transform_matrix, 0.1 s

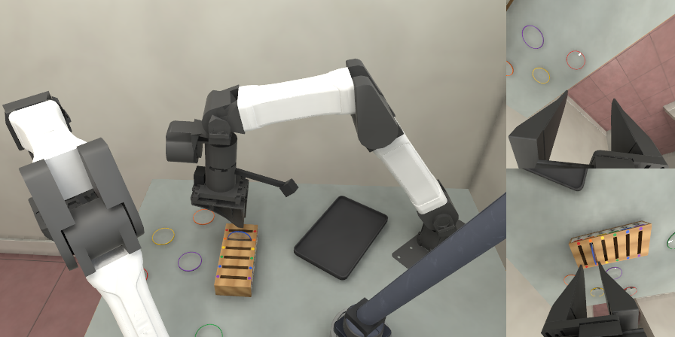R 303 27 90, 6 8 -100, -72 69 1, 26. L 399 296 133, 4 0 -100, 1 100 0, 75. Camera -194 334 695, 64 -44 -63, -59 -80 -4
right matrix: -0.690 -0.722 0.056 0.303 -0.718 0.692 0.079 0.027 -0.095 0.014 -0.995 0.090; gripper: 0.026
left matrix: -0.999 0.009 0.036 0.399 0.009 1.000 -0.003 0.296 -0.036 -0.002 -0.999 0.133; gripper: 0.075

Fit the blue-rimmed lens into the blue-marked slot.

right matrix: -0.681 -0.730 0.062 0.303 -0.726 0.683 0.079 0.029 -0.100 0.009 -0.995 0.081
